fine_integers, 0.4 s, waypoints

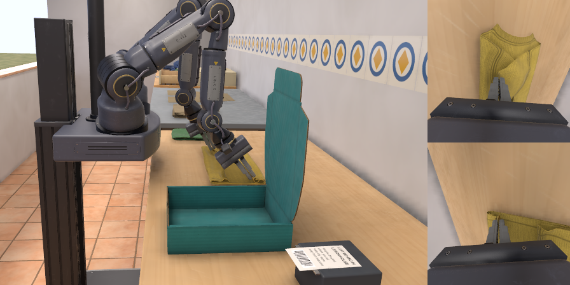R 466 -192 28, 62 -1 -79, -79 0 -62, 3. L 378 120 37, 47 0 -88, 88 -1 47, 2. Base. Camera 178 -1449 458, 13 96 -25, 99 -12 3
46616,-19236,2754,-18361,18436,-6390,340,37759,11989,3681,19580,19410,4811,198,0,0,0

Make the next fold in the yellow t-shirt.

46539,-19253,2971,-18301,18392,-6434,2240,37733,12044,3838,19582,19411,4814,2477,-2,-2,0
